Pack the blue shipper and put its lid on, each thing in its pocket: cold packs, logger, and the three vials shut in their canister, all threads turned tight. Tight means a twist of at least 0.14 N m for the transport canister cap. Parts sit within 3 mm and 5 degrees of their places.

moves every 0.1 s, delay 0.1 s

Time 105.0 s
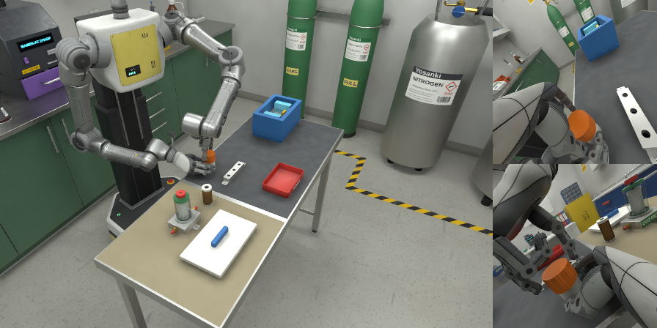C537 R460726545582542539543500410041t514520634i526577636m507577635r489547560e323708567 L460712546500600500506500400043t512490634i516409636m507453580r489456571e488631592

Rt501538488 L500500501499445500500
Rt501538488 L500500501499445500500
Rt501538488 L500500501499444500500
Rt501538488 L500500501499444501500e522520546
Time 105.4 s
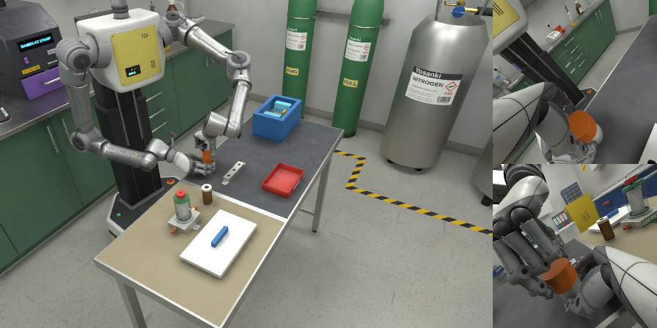C537 R460726545582542539543500410041t514520634i526577636m507577635r489547560e323708567 L460712546501600501575500434043t512490634i516409636m507453580r489456571e496638606

Rt501538488 L500499500499445501500
Rt501538488 L500499500499445500500
Rt501538488 L500499500499445500500
Rt501538488 L500500500498444501500
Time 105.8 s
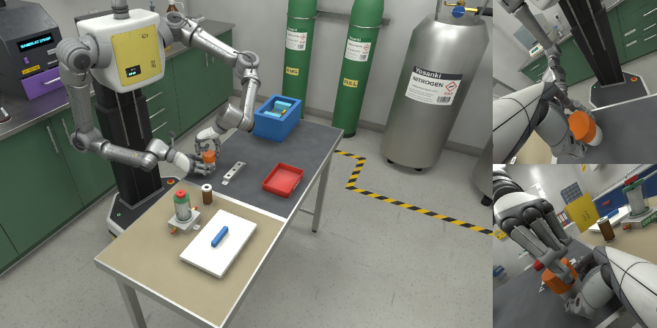C537 R460726545582542539543500410041t514520634i526577636m507577635r489547560e323708567 L460712546501600502600499506043t512490634i516409636m507453580r489456571e504643625

Rt501538488 L500499500498445501500
Rt501538488 L500499500498449500500
Rt501538488 L499498500498454500500e509485521
Rt501538488 L498498500498463500500e504495515
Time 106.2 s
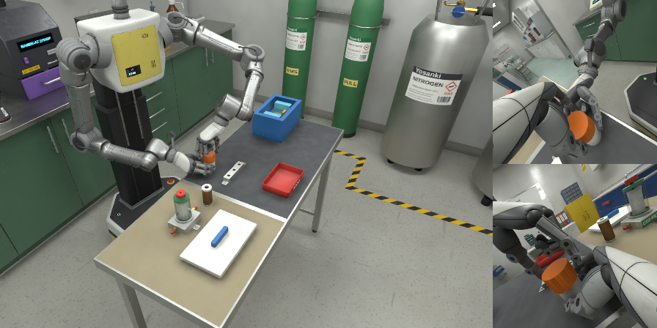C537 R460726545582542539543500410041t514520634i526577636m507577635r489547560e323708567 L461712546501600502568498573043t512490634i516409636m507453580r489456571e509638639

Rt501538488 L499498500498480501500
Rt501538488 L500499500499494500500
Rt501538488
Rt501538488
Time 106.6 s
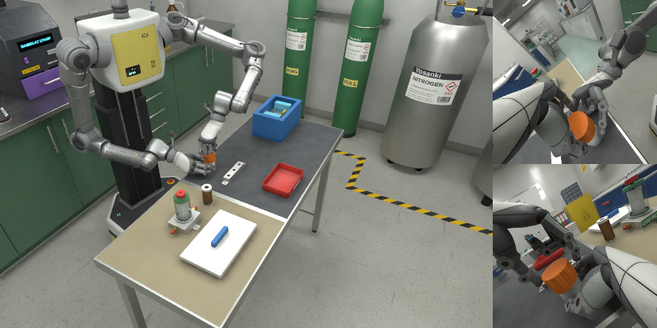C537 R460726545582542539543500410041t514520634i526577636m507577635r489547560e323708567 L461712546500600500547500588043t512490634i516409636m507453580r489456571e509638641

Rt501538488 Lt500499500i500502500
Rt501538488 L499500501t500497500i500504500
Rt501538488 Li500504500
Rt501538488 Li500505500
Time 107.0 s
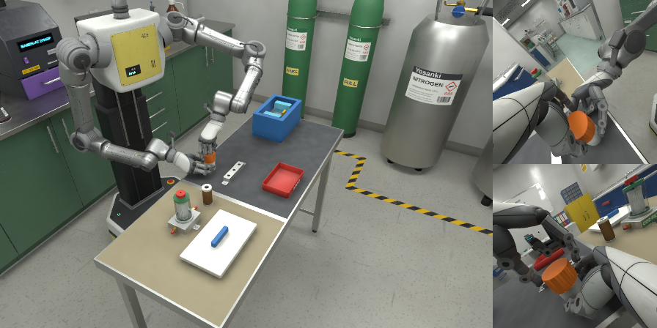C537 R460726545582542539543500410041t514520634i526577636m507577635r489547560e323708567 L461712546500600500548500588039t512488634i516412636m507453580r489456571e509638641

Rt501538488 L500500500t500498500i500505500
Rt501538488 Lt500498500i500505500
Rt501538488 L499499500t500498500i500505500
Rt501538488 L498499500t500498500i500505500
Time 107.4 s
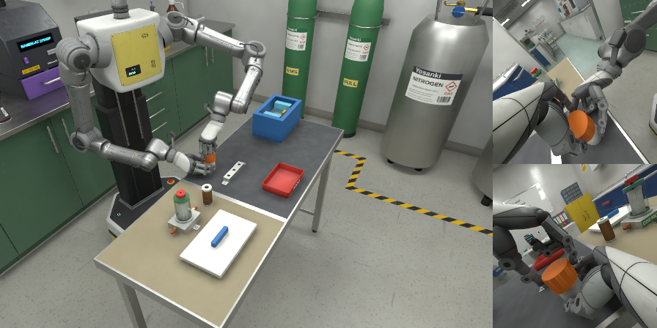C537 R460726545582542539543500410041t514520634i526577636m507577635r489547560e323708567 L461712546500600500548500588034t513486634i516417636m507453580r489456571e509638641

Rt501538488 Lt500497500i500501500
Rt501538488 L499499500t500497500i500505499
Rt501538488 L499499500500506500500t501484498i502517496m500500498r500500498
Rt501538488 L499500500500521500500t502472494i504529492m500500496r500500497
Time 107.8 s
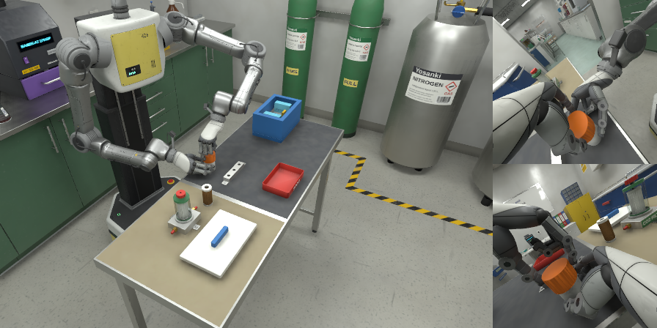C537 R460726545582542539543500410041t514520634i526577636m507577635r489547560e323708567 L461712545500600500550500586032t513485634i516420635m507453579r489456571e509638641

Rt501538488 L498500501500535500500t502467492i504532490r500500497
Rt501538488 L498499501500545500500t503467492i504533490m500500497r500500497
Rt501538488 L498499501500551500500t502467492m500500497r500500497
Rt501538488 L498499501500555500500t502467492m500500497r500500497
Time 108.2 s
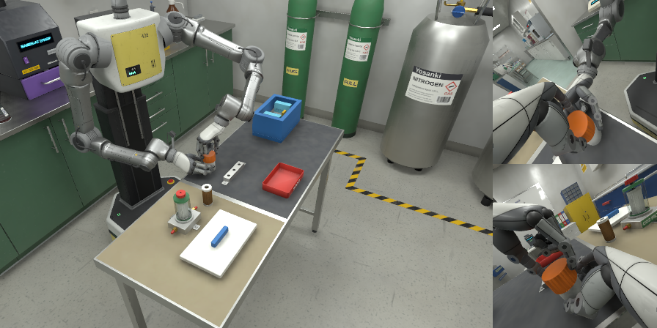C537 R460726545582542539543500410041t514520634i526577636m507577635r489547560e323708567 L461712546500600500590500543030t513483634i516420635m507453575r489456566e505644633

Rt501538488 L498500501500557500500t502467492m500500497r500499497
Rt501538488 L499500501501557500500t502467492i504533489m500500497r500499497
Rt501538488 L499499501501557500500t502467492m500500497r500499497
Rt501538488 L499499501501557499500t503467492m500500497r500499497
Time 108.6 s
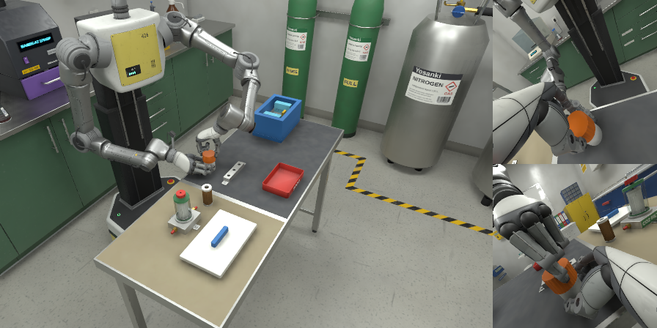C537 R460726545582542539543500410041t514520634i526577636m507577635r489547560e323708567 L461712546499600499593501464031t513484634i515421635m507453571r489455563e499642614

Rt501538488 L500499501501557498500t503467492m500499497
Rt501538488 L500499501501548498500t502467492r500499499
Rt501538488 L500499501501533499500t502467492r500499499
Rt501538488 L500499501501523499500t502467492
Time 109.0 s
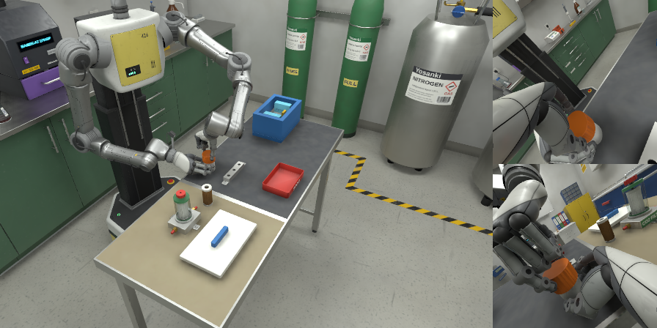C537 R460726545582542539543500410041t514520634i526577636m507577635r489547560e323708567 L460712546498600499552500414031t513484634i515421635m507452568r489454560e492637599

Rt501538488 L500499501501520498500t502467492
Rt501538488 L500499501501519498500t502467492
Rt501538488 L500499501500519499500t502467492
Rt501538488 L501499501500519499500t502467492
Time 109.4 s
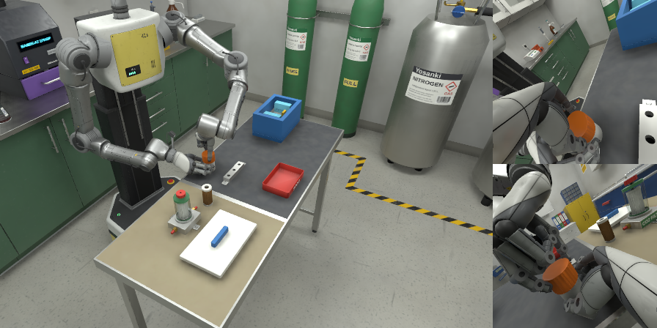C537 R460726545582542539543500410041t514520634i526577636m507577635r489547560e323708567 L461712546499600500526500403031t513484634i515421635m507452568r489454560e489634594

Rt501538488 L501499501500519499500t502467492
Rt501538488 L500499500500519499500t501467492
Rt501538488 L500499500500519499500t501467492e494486489
Rt501538488 L500499501500518500500t501467492
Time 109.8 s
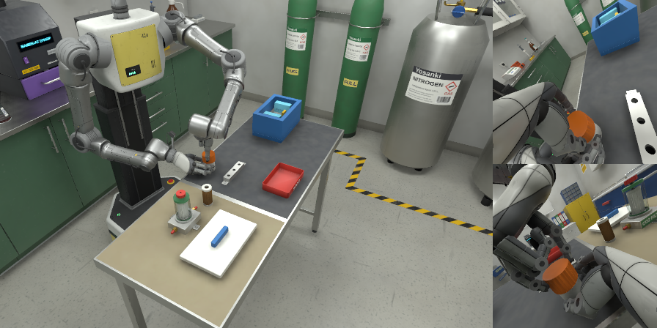C537 R460726545582542539543500410041t514520634i526577636m507577635r489547560e323708567 L461713546500600500499500400031t513484634i515421635m507452568r489454560e487630591

Rt501538488 L500499501500518500500t501467492
Rt501538488 L500499501500519500500t501467492
Rt501538488 L500499500500519499500t501467492
Rt501538488 L500499501500519499500t501467492
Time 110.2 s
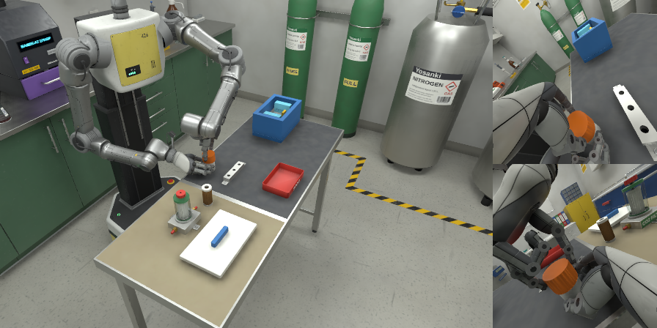C537 R460726545582542539543500410041t514520634i526577636m507577635r489547560e323708567 L461713546500600500472500404031t513484634i515421635m507452568r489454560e486626588

Rt501538488 L500499501500519500500t500467492
Rt501538488 L500499500500518500500t500467492
Rt501538488 L500499500500518500500t500467492
Rt501538488 L500499500500528500500t500467492
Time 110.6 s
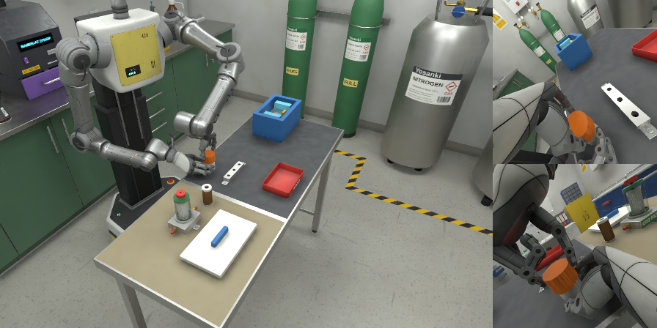C537 R460726545582542539543500410041t514520634i526577636m507577635r489547560e323708567 L461713546500600500448500415031t513484634i515421635m507452568r489454560e485622586

Rt501538488 L500499500500543500500t500467492
Rt501538488 L500499500500553500500t500467492
Rt501538488 L500499500500556500500t500467492
Rt501538488 L500499500500556500500t500467491e507473505
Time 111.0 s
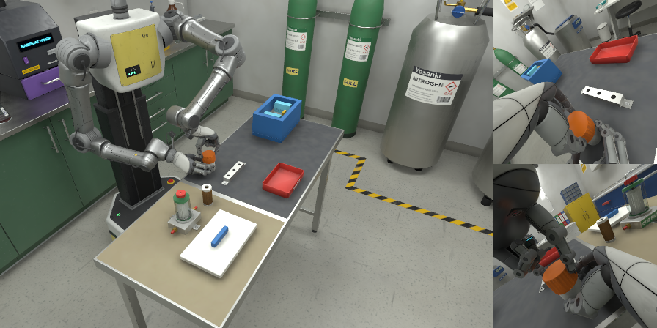C537 R460726545582542539543500410041t514520634i526577636m507577635r489547560e323708567 L462713546500600501405500468031t513484634i515421635m507452568r489454560e485612586

Rt501538488 L500499500499556500500t499467491
Rt501538488 L499498500499556500500t499467492
Rt501538488 L499498500500556500500t499467492
Rt501538488 L499499500500556500500t499467492
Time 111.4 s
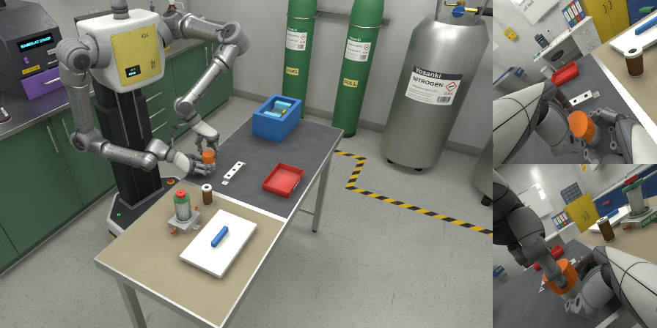C537 R460726545582542539543500410041t514520634i526577636m507577635r489547560e323708567 L462713545500600501412500547031t513484634i515421635m507452568r489454560e489601590

Rt501538488 L499499500499556500500t499466492
Rt501538488 L499499501499547500500t499466492
Rt501538488 L499499501500532501500t499466492
Rt501538488 L499500501500522501500t499467492
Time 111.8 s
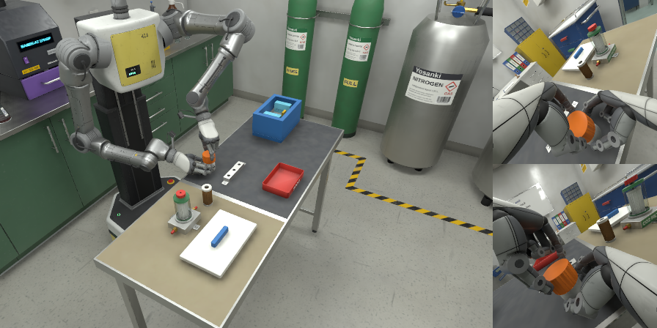C537 R460726545582542539543500410041t514520634i526577636m507577635r489547560e323708567 L461713545501600501460500592031t513484634i515421635m507452568r489454560e494593597

Rt501538488 L500501500499519501500t498467492e511502515
Rt501538488 L500501501499519501500t498467492e513505517
Rt501538488 L500501501500519501500t498467492e512505516
Rt501538488 L499501501500516500500t498467492e509504512
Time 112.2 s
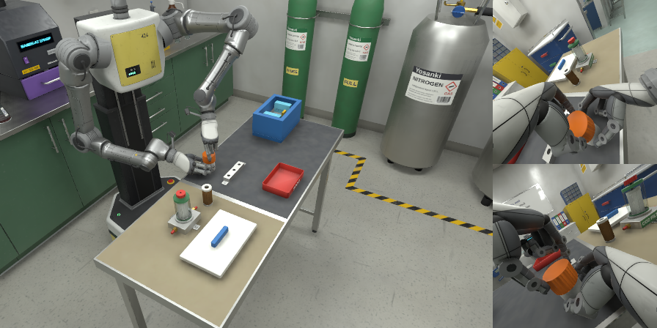C537 R460726545582542539543500410041t514520634i526577635m507577635r489547560e323708568 L461713545500600500486500599031t513484634i515421635m507452568r489454560e498592602

Rt501538487 L499501500500511500500t498467492
Rt501538487 L500501500500508500500t498467491i506534489e504503506
Rt501538487 L500501500500507501500t498467491
Rt501538487 L500501501499507501500t497467491
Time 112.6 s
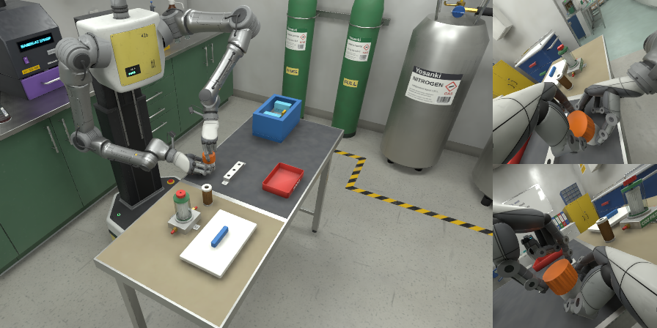C537 R460726545582542538542500409041t513519634i526576635m506576635r489547560e323708568 L461713545501600500499500600031t513483634i515421635m507452568r489454560e499593605

Rt501539488 L500501501499507500500t497468492
Rt501539488 L500501500500506500500t497468492
Rt501539487 Lt497468492e501501501
Rt501539487m500485495 Lt497468492
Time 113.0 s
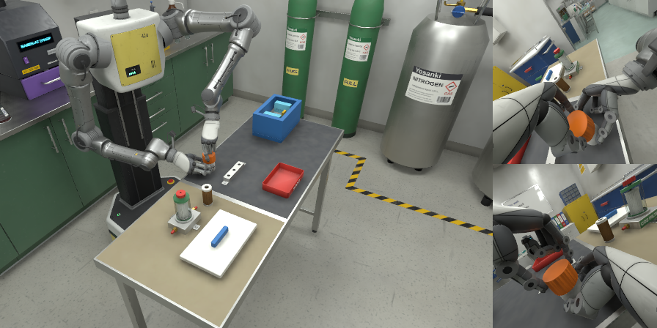C537 R460726545582542538541500409041t513519634i526576635m506576634r489547560e324708569 L461713545500600500505500600031t513483633i515420635m507452568r489454560e500593606

Rt501539488 Lt497468492
Rt501538489i498484496m500486496 Lt496468492
Rt500519497i499492499m500493499 Lt496468492
R499499501t500499500i501500500m500499500 Lt496468492
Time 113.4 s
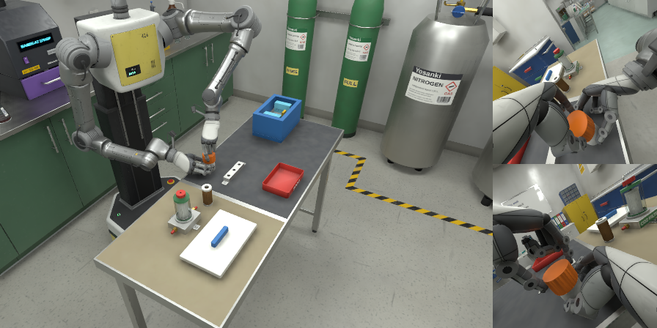C537 R460726545583542538541500409041t513519634i525576635m506576634r489547560e324708569 L461713545500600500505500600031t513483633i515421635m507452568r489454560e500593606

R498499501i500501500m500501500 Lt496468492
R499499501 Lt496468492
Rt500500499i499500500m500501500 L499501500t496467492
Rt500499500i500501500m500501500 Lt496467492
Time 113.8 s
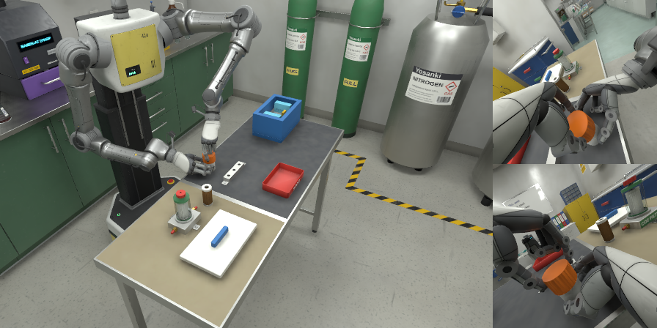C537 R460726545582542539543500410045t513517634i525578635m506578635r489547560e323708568 L461713545500600500507500600031t513484633i517421635m507452568r489454560e500593606

Rt499495500i500505500m500505500r500499501 Lt496467492
Rt499495500i500509500m500510500r500498505 Lt496467492
Rt499495500i500511500m500512501r500497507 Lt496467492
R500499501t499494500i500511500m501511501r500498507 Lt496467492
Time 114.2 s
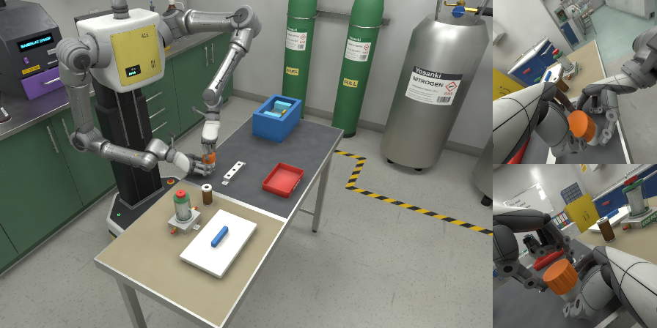C537 R460726545582542539543500410060t512512634i525587636m506588635r489545565e323708567 L461713545500600500507500600031t513484633i517421635m507452568r489454560e500593606

Rt499493500i500509500m501509500r500499506 Lt496467492
Rt499495500 Lt496467492
Rt500498500 Lt496467492
Lt496467492
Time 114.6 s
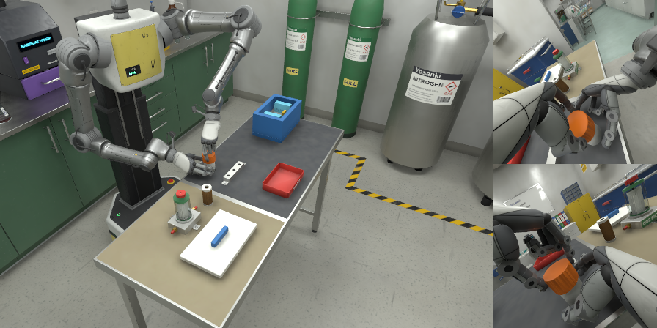C537 R460726545582542539543500410075t511505634i525596636m507596635r489544571e323708567 L461713545500600500507500600031t513484633i517421635m507452568r489454560e500593606

R497497499r500500501 L499497500500498500500t496467492
R486492494 L500484501500495500500t496467492e503493508
R475486489 L502468502500490500500t496467492e508487519
R469483487 L507455509500480500500t496467492e511481529
R471480488e477494494 L512450516500471500500t496467492i504533489e509476531
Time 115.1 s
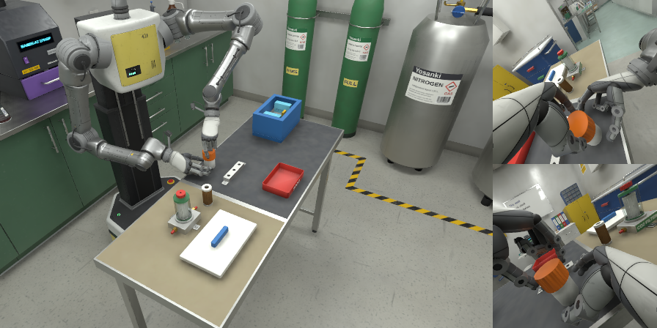C537 R454722542582542539543500410074t511506634i525596636m507597635r489544571e315706565 L462705546500600500497500600031t513484633i517421635m507452568r489454560e503588614

R478475490499500501500 L518454524500466500500t496467492e507476530
R485465491499500503500 L523459529500465500500t496467492e505478529
R484454487498501505500 L527466532500465500500t496467492e504481528
R480447480497501506500 L529471535501464500500t496467492e503483527
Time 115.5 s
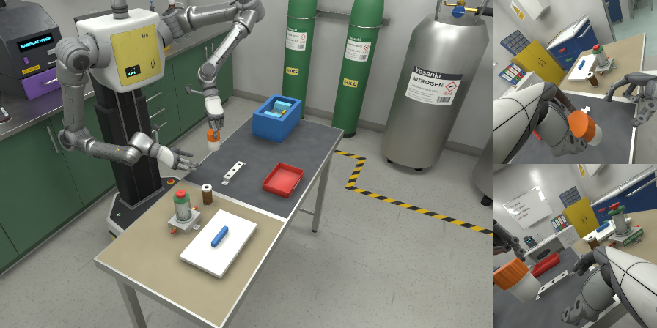C537 R445711537580545539543501410074t511506634i525596636m507597635r489544571e312706566 L470686556500600499451501587031t513484633i518421635m507452568r489454560e505579627

R476446472496501507500 L530475537501464500500t496467492e502485527
R473450465496501509500 L531479538501464500500t496467492e502488527
R472456458496501510500 L533481539501465499500t497467492e502490528
R471463453495501511500 L534483540501465499500t497467492e502493529
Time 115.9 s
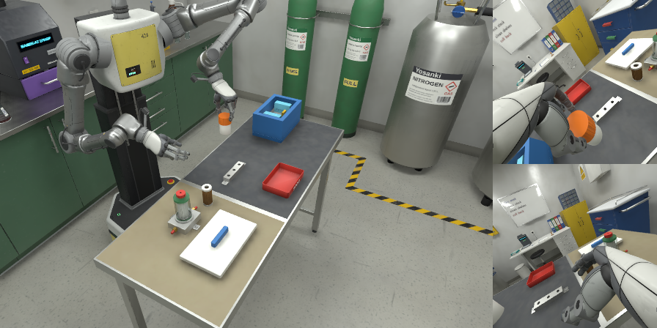C537 R434690524575556534541501409074t511506634i525596636m507597635r489544571e314705553 L482676572499600499415500553031t513484633i518421635m507452568r489454560e506573640

R471470449494502511500 L534486541501464500500t497467492e501494529
R470475446495502511500 L534488542501464500500t497467492e501496529
R470481444495502511500e491476444 L535490543501464499500t497467492e501498529
R469486443495502511500e488473450 L536491543501464499500t497467492e500500529
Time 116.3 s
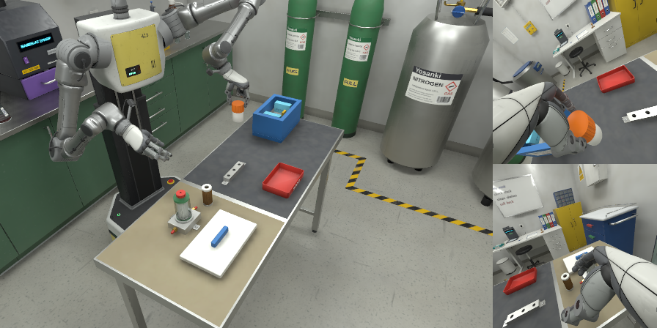C537 R422679502567569528539500408075t511506634i525596636m507597635r489544571e312698529 L496671588499600499400499506031t513484633i518421635m507452568r489454560e507571654

R469491442495502511500e485473457 L535493542501464499500t497467492e500502529
R469492442496502511500e485472464 L535494542501464500500t497467492e500503528
R470495445496502510500e485474472 L535497542501464500500t497467492e500505526
R472497450496501508500e486478478 L535498542501464499500t498467492e499506524
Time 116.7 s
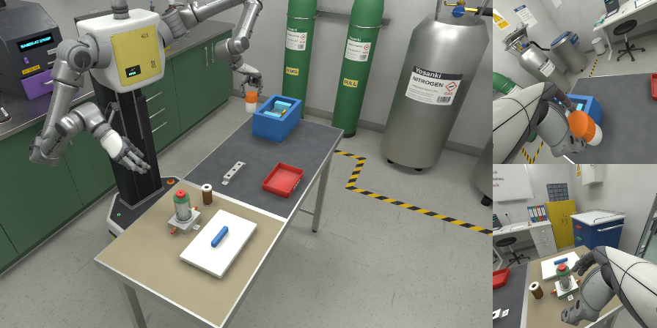C537 R410676478556580522537501407075t511506634i525596636m507597635r489544571e305687514 L511668606499600499410499456031t513484633i518421635m507452568r489454560e506572667

R478499462497501506500e489484485 L534501542501464499500t498467492e499508521
R484499475498501504500e494489490 L532502540501465499500t498467492e500509518
R491499488 L531504538501465499500t498467492e501510514
L529506536500465499500t498467492e501511510
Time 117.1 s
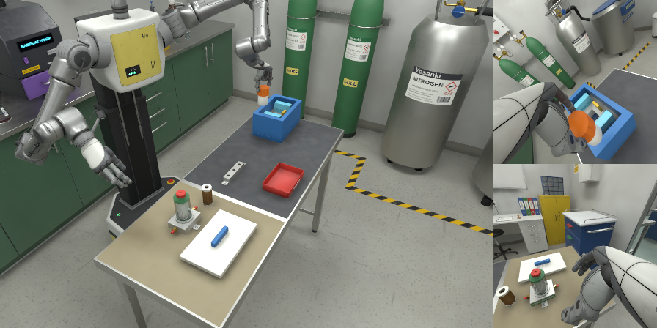C537 R401676463549585519536500407075t511506634i525596636m507597635r489544571e301682509 L524669622500600500443500418031t513484633i518421635m507452568r489454560e506576676

L527508533500465500500t498467492
L523510529500466500500t498467492
L518513523501467499500t498467492
L513515516501471499500t498467492
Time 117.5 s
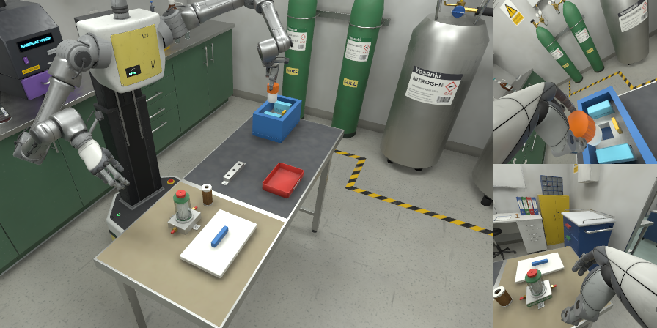C537 R401676463549585519536500407075t511506634i525596636m507597635r489544571e301682509 L535673635500600500490500401031t513484633i518421635m507452568r489454560e507581678

L506516509500481499500t498467492
L501514504500490499500t499467492
L499508502500496500500t499467492
Lt499467492
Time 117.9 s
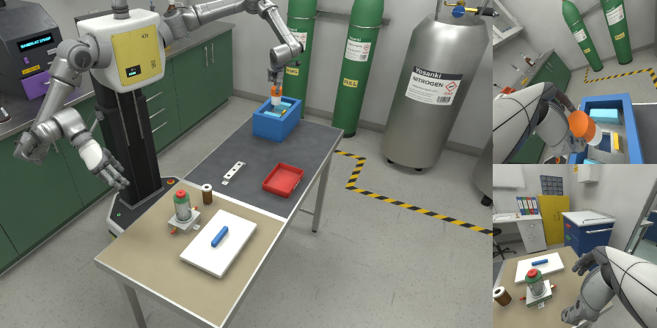C537 R401676463549585519536500407075t511506634i525596636m507597635r489544571e301682509 L538679638500600501515501401031t513484633i518421635m507452568r489454560e508586677

Lt499467492
Lt499467492
L499501500t499467492
L499509500t499467492
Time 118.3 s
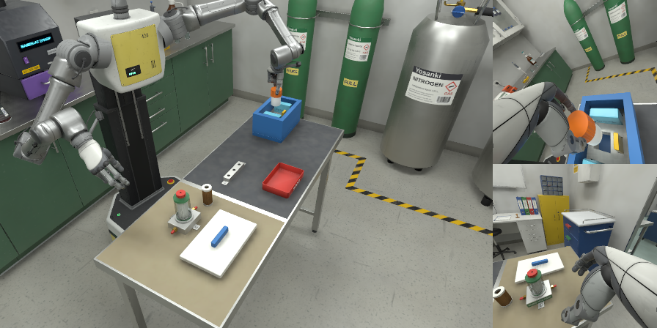C537 R401676463549585519536500407075t511506634i525596636m507597635r489544571e301682509 L538680638500600501515500401031t513484633i518421635m507452568r489454560e508586677

L499518500499500500500t499467492
L499525501t499467492
L499528501t499467492e505513489
L498525501t500467492
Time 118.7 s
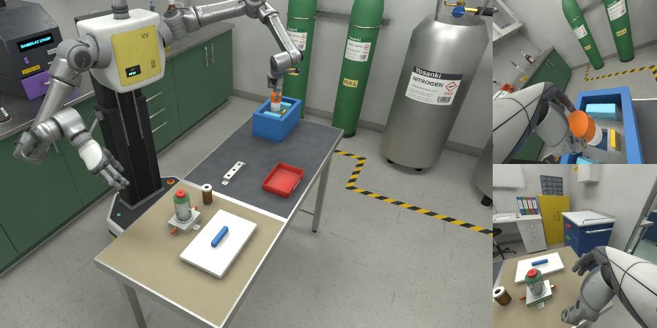C537 R401676463549585519536500407075t511506634i525596636m507597635r489544571e301682509 L538690638500600500515500401031t513484633i518421635m507452568r489454560e510591674

L498518500t500467492
L499508501t500467492
L499502501t500467492
L499499501t500467492
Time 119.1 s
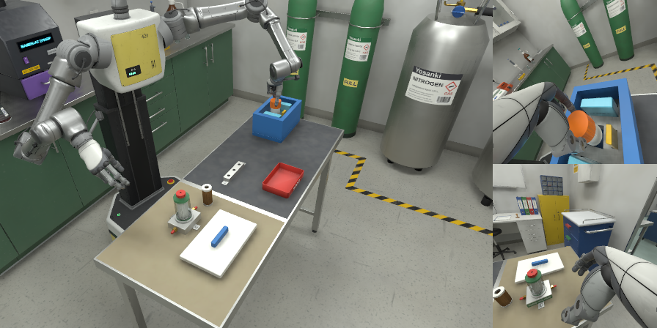C537 R401676463549585519536500407075t511506634i525596636m507597635r489544571e301682509 L537695638500600500515500401031t513484633i518421635m507452568r489454560e511593672

Lt500467492
Lt500467492
Lt500467492
L499499500500501501500t500467492
L499500501t501467492
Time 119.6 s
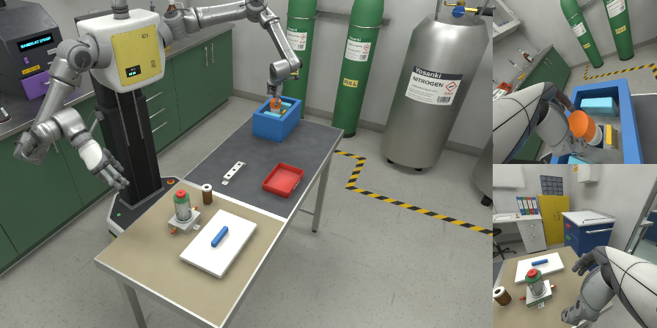C537 R401676463549585519536500407075t511506634i525596636m507597635r489544571e301682509 L537695638499600500514500401031t513484633i518421635m507452568r489454560e511593672

L499502501t501467492
L499503501t501467492
L499504500t501467492
L499504500t501467492
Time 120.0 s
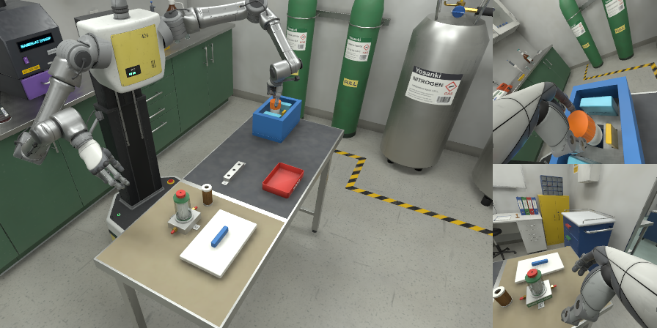C537 R401676463549585519536500407075t511506634i525596636m507597635r489544571e301682509 L537697638499600500514500401031t513484633i518421635m507452568r489454560e511594672

L499505500t501467492
L499505501t501467492
L499505501t501467492
L500504501t501467492
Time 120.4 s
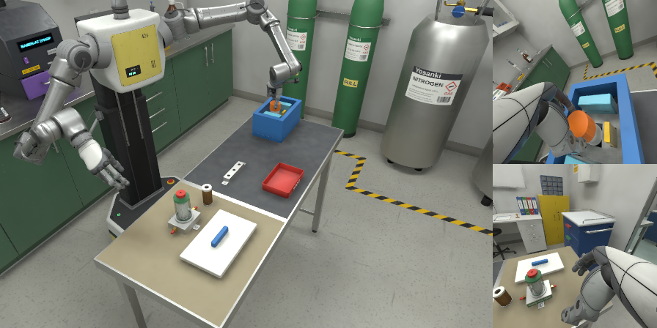C537 R401676463549585519536500407075t511506634i525596636m507597635r489544571e301682509 L537699638499600500514500401031t513484633i518421635m507452568r489454560e511596671

L500504501t501467492
L499504501t502467492
L499505500t502467492
L499505500t502467492
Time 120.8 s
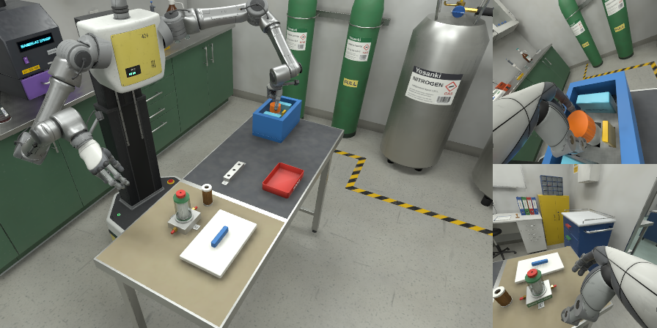C537 R401676463549585519536500407075t511506634i525596636m507597635r489544571e301682509 L537702638499600500514500401031t513484633i518421635m507452568r489454560e512597670

L499504500t502467492
L499504500t502467492
L499505501t502467492
L499505501t502467492
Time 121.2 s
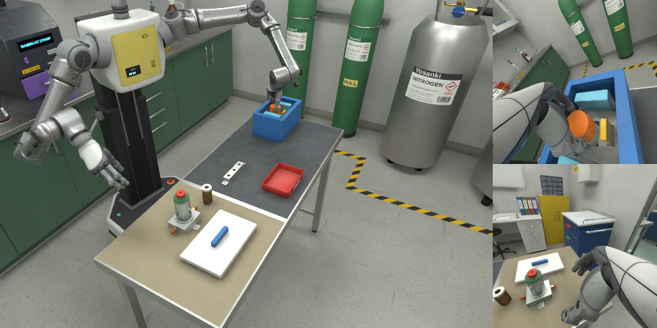C537 R401676463549585519536500407075t511506634i525596636m507597635r489544571e301682509 L537704638499600500514500401031t513484633i518421635m507452568r489454560e512599670

L499505501t502467492
L499504500t502467492
L499504501t502467492
L499504501t503467492
